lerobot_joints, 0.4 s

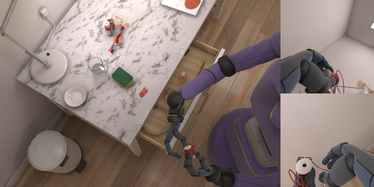R joints 40 14 -27 81 88 -56 32, 558 -15 938, -34 93 -15, 93 31 -19, 18, tips 17 24 105, 26 58 107, 7 58 107. L joints 19 3 -29 86 -2 28 97, 533 7 977, 24 -89 38, -84 -39 -38, 8, tips 19 -27 105, 26 -50 106, 7 -50 106. Torso joints 311. Camera 675 90 1976, -2 -34 -94, -97 25 -7
{"right_j1.pos": 40.1, "right_j2.pos": 13.9, "right_j3.pos": -26.9, "right_j4.pos": 80.7, "right_j5.pos": 88.2, "right_j6.pos": -55.9, "right_j7.pos": 32.2, "right_grip.pos": 22, "right_thumb_x.pos": 17.0, "right_thumb_y.pos": 23.5, "right_thumb_z.pos": 105.3, "right_index_x.pos": 26.3, "right_index_y.pos": 57.5, "right_index_z.pos": 106.5, "right_middle_x.pos": 7.2, "right_middle_y.pos": 57.5, "right_middle_z.pos": 106.5, "left_j1.pos": 19.2, "left_j2.pos": 3.0, "left_j3.pos": -28.9, "left_j4.pos": 86.2, "left_j5.pos": -2.0, "left_j6.pos": 27.7, "left_j7.pos": 97.1, "left_grip.pos": 10, "left_thumb_x.pos": 19.4, "left_thumb_y.pos": -26.7, "left_thumb_z.pos": 105.1, "left_index_x.pos": 26.3, "left_index_y.pos": -50.2, "left_index_z.pos": 106.5, "left_middle_x.pos": 7.2, "left_middle_y.pos": -50.2, "left_middle_z.pos": 106.5, "t1.pos": 310.9}

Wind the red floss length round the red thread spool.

{"right_j1.pos": 40.1, "right_j2.pos": 13.8, "right_j3.pos": -27.0, "right_j4.pos": 80.7, "right_j5.pos": 88.1, "right_j6.pos": -55.8, "right_j7.pos": 32.2, "right_grip.pos": 12, "right_thumb_x.pos": 16.6, "right_thumb_y.pos": 27.8, "right_thumb_z.pos": 105.4, "right_index_x.pos": 26.3, "right_index_y.pos": 52.7, "right_index_z.pos": 106.6, "right_middle_x.pos": 7.2, "right_middle_y.pos": 52.7, "right_middle_z.pos": 106.6, "left_j1.pos": 19.3, "left_j2.pos": 3.0, "left_j3.pos": -28.9, "left_j4.pos": 86.2, "left_j5.pos": -2.0, "left_j6.pos": 27.7, "left_j7.pos": 97.1, "left_grip.pos": 0, "left_thumb_x.pos": 17.7, "left_thumb_y.pos": -39.7, "left_thumb_z.pos": 101.0, "left_index_x.pos": 26.3, "left_index_y.pos": -39.8, "left_index_z.pos": 101.6, "left_middle_x.pos": 7.2, "left_middle_y.pos": -44.3, "left_middle_z.pos": 103.6, "t1.pos": 310.9}
